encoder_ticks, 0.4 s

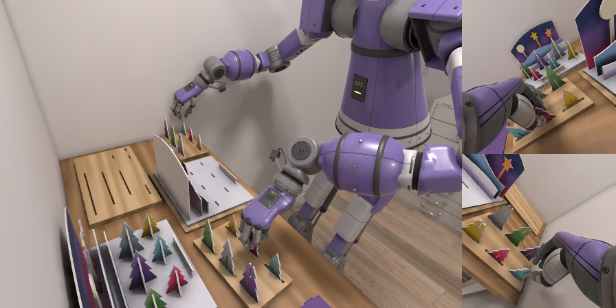R joints 13 53 -4 101 34 -50 1, 467 -433 900, 14 -29 -95, 98 19 8, 13, tips 15 33 124, 24 60 125, 6 61 125, -10 41 66. L joints 58 49 -78 108 11 -70 88, 472 201 854, 9 2 -100, -96 -27 -9, 5, tips 15 -36 124, 24 -56 126, 7 -56 125, -10 -40 66. Torso joints 508. Base. Camera 697 573 1337, -35 -78 -52, -92 39 3
2193,2652,2005,3194,2430,1480,2063,13,15,33,124,24,60,125,6,61,125,-10,41,66,2708,2607,1165,3273,2168,1250,3052,5,15,-36,124,24,-56,126,7,-56,125,-10,-40,66,508,0,0,2048

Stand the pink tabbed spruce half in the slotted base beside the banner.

2193,2652,2005,3194,2431,1480,2063,12,15,33,124,24,60,125,6,61,125,-10,41,66,2720,2616,1176,3300,2188,1228,3040,0,15,-40,124,24,-49,125,6,-52,125,-10,-40,66,508,0,0,2048
